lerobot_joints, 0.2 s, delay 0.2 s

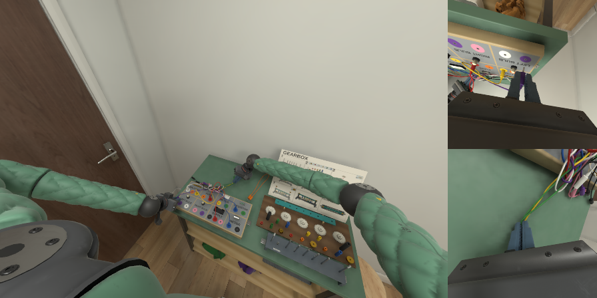R joints 66 10 -97 67 -80 55 -152, 775 199 21, -21 45 -87, -29 82 50, 3. L joints 58 86 -113 131 -11 -43 97, 489 450 79, 68 -4 -74, 6 100 0, 10. Torso joints 897. Camera 143 38 827, 73 28 -63, 36 -93 0
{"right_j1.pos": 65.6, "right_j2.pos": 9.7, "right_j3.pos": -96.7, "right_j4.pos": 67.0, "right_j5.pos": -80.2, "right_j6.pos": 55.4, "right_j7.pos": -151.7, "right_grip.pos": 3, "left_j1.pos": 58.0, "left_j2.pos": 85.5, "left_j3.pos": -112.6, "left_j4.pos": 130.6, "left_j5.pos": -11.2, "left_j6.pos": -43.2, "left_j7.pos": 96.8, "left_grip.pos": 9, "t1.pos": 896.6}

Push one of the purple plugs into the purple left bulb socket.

{"right_j1.pos": 65.6, "right_j2.pos": 9.7, "right_j3.pos": -96.8, "right_j4.pos": 67.1, "right_j5.pos": -80.2, "right_j6.pos": 55.4, "right_j7.pos": -151.7, "right_grip.pos": 0, "left_j1.pos": 56.8, "left_j2.pos": 84.7, "left_j3.pos": -112.7, "left_j4.pos": 129.7, "left_j5.pos": -13.8, "left_j6.pos": -43.2, "left_j7.pos": 99.3, "left_grip.pos": 0, "t1.pos": 896.7}
